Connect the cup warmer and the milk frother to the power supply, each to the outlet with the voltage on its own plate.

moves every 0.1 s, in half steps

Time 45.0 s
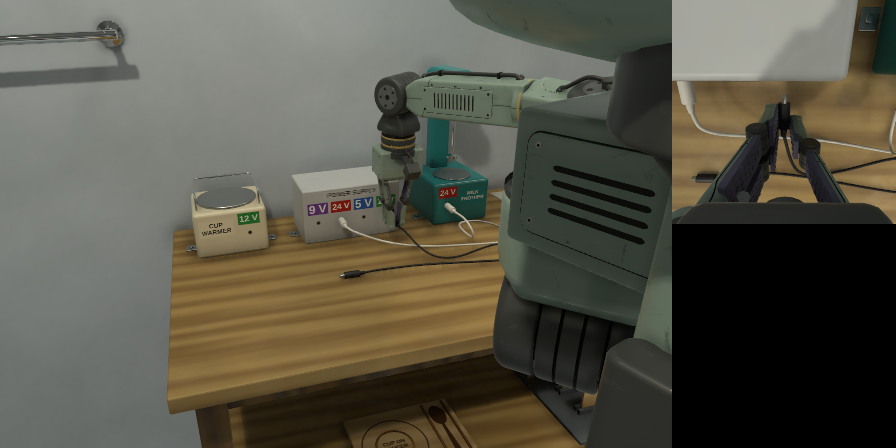C524 R525601489498600509596500527011e584540415

R494500522
R494500520
R494500518
R496500516
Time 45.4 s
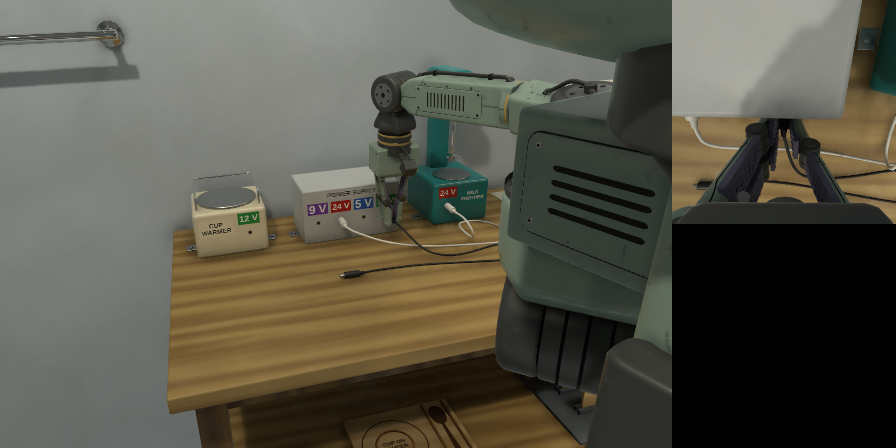C524 R524601493498600508596500528011e580541417

R496500516
R496500516
R496500516
hold
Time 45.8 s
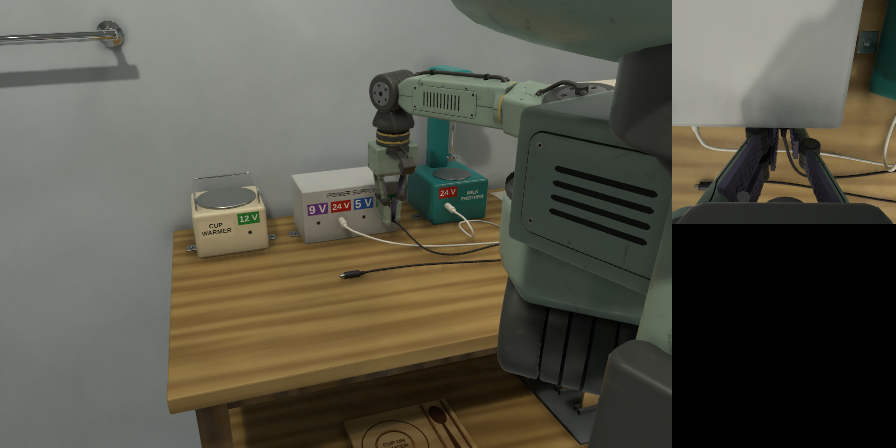C524 R524601494498600506596500528011e578542418

hold
hold
R498500512
R496500516
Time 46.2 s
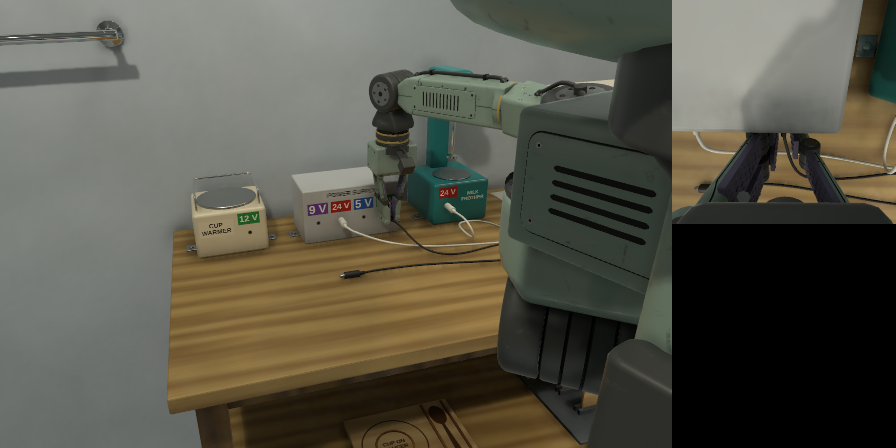C524 R524601495498600507596500528011e577542418

R496500516
hold
hold
R500500506
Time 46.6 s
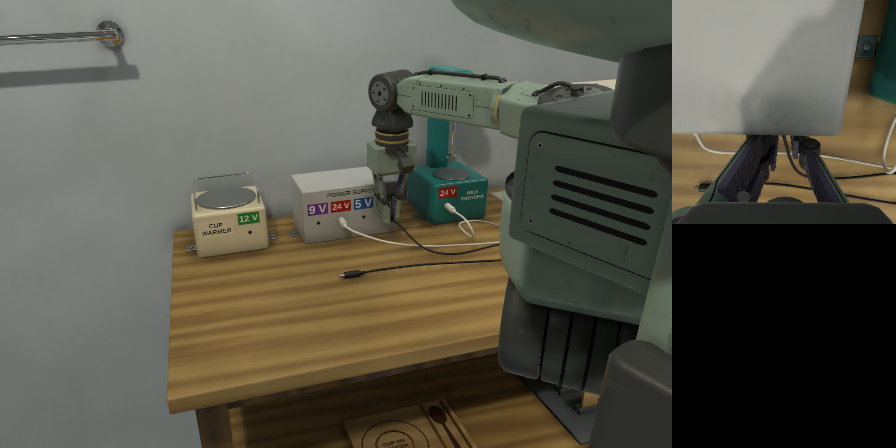C524 R523601495498600506596500528011e577542418

R502500498
R502500496e512488494
Re504488496
hold
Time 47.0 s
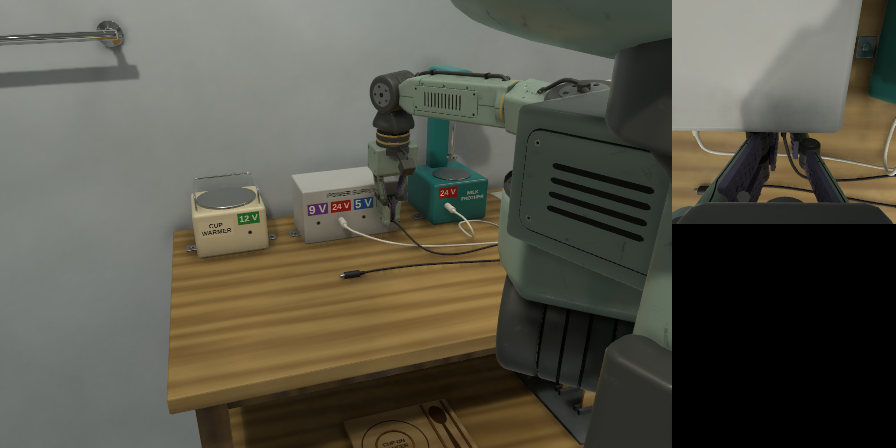C524 R524601495498600508596500528011e579541417

hold
R502498500500500500518
hold
R500500500
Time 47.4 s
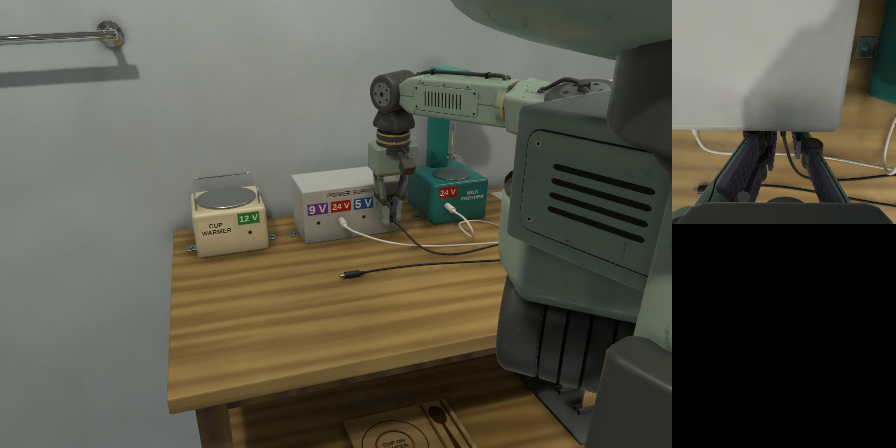C524 R524601495498600509596500528019e579540417

hold
hold
hold
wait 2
R500484490
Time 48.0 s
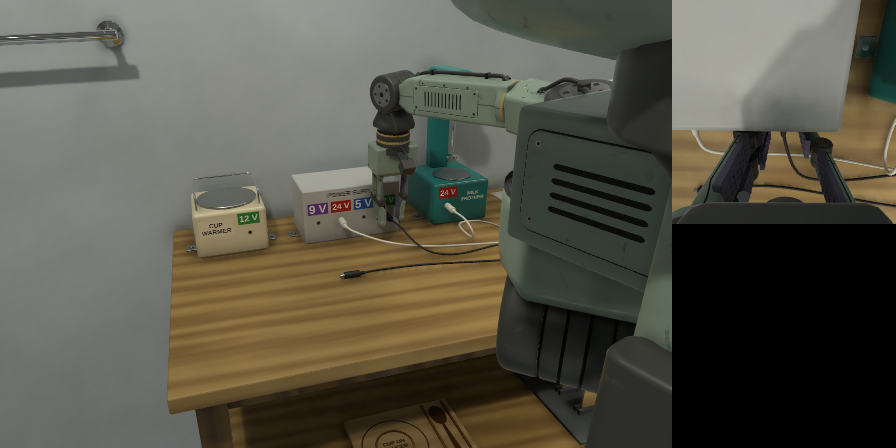C524 R524601495498600509596500528030e579540417

R500468478504496500500
R500466478512488500500
R498476482520480500500
R494486482524476500500
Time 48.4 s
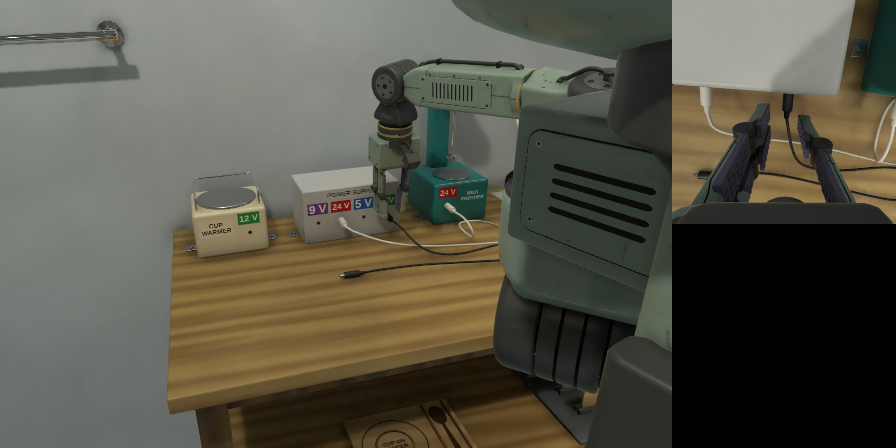C524 R523595491497598517593497536030e586536413

R492486480526474498500
R492486478526472498500
R492486478524472496500
R490488476524472494500e532482472
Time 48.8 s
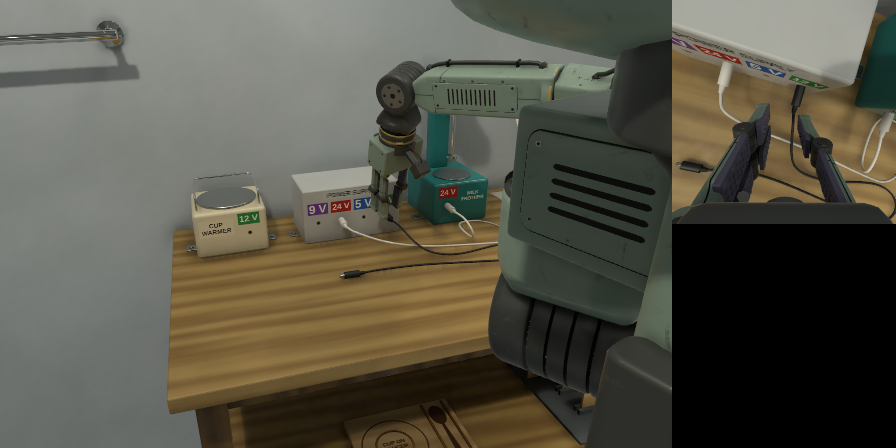C524 R522592486493593535584486553030e595534407

R488492474524472494500e528482472
R486494472522472492500
R486494472520470490500
R484496470516468488500
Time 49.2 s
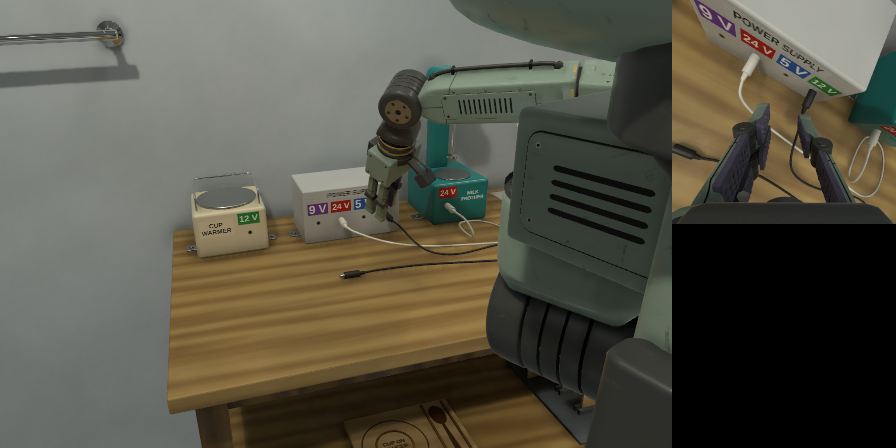C524 R519590480490587549569471566030e601531401

R484498466512468486500e516506490
R482498466508468484500e512520498
R482502468502468484500
R482504468496466482500
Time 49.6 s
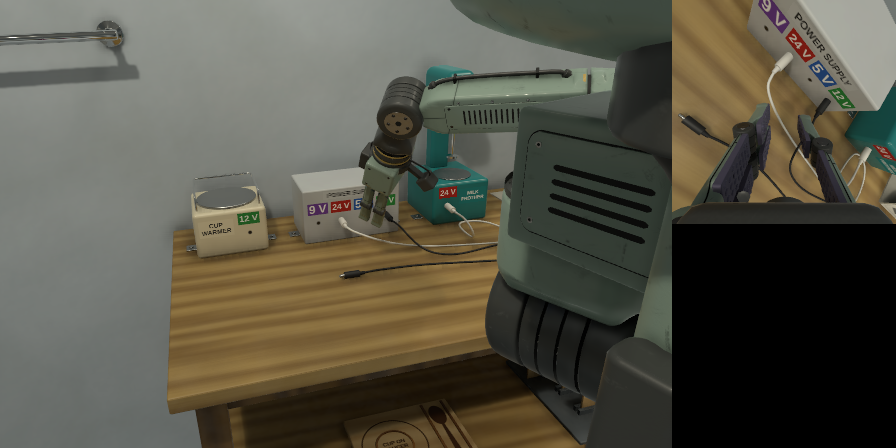C524 R515590473487585552547460578030e603533400

R482504468492468482500
R482506468488468484500
R484508470484468486500
R486510472482470486500
